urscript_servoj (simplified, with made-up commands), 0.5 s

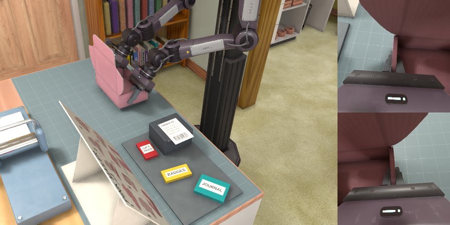R joints -11 -3 -17 89 18 -38 -4, 501 -124 897, 63 1 -77, 3 -100 1, 9. L joints -5 6 -35 86 29 -40 10, 497 86 898, 65 2 -76, 2 -100 -1, 9. Torso joints 945. Base. Camera 974 1058 1711, -44 -64 -63, -84 55 4
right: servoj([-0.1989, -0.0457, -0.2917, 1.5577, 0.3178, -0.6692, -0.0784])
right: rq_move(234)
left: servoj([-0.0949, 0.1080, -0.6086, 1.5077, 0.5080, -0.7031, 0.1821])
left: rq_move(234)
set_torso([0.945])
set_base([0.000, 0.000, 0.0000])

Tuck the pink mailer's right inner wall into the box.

right: servoj([-0.2105, -0.0437, -0.3001, 1.5711, 0.3289, -0.6674, -0.0829])
right: rq_move(236)
left: servoj([-0.0955, 0.1093, -0.6152, 1.5051, 0.5205, -0.7046, 0.1746])
left: rq_move(240)
